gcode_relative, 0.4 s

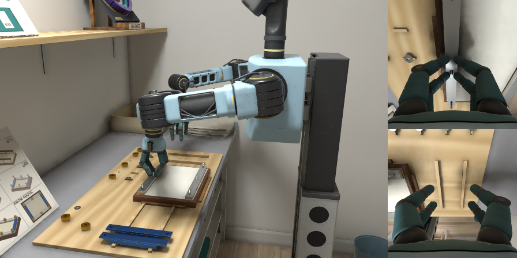R 422 -275 940, 0 0 -100, 0 -100 0, 64, tips 19 -40 131, 19 40 131, -19 40 131, -19 -40 131. L 449 -17 881, 0 0 -100, -100 0 0, 6, tips 19 10 131, 19 -13 132, -19 -13 132, -19 10 131. Base. Camera 56 1143 1403, 20 -94 -29, -98 -21 0

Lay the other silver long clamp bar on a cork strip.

T1 G91 G1 X0.0 Y0.0 Z0.0 A0.0 B0.0 C0.0 S63.9
T2 G91 G1 X0.0 Y-0.2 Z1.3 A0.0 B0.0 C0.0 S19.7
T2 M100 (thumb) 0.0 15.2 3.8
T2 M100 (index) 0.0 -19.0 5.9
T2 M100 (middle) 0.0 -19.0 5.9
T2 M100 (ring) 0.0 19.1 5.9
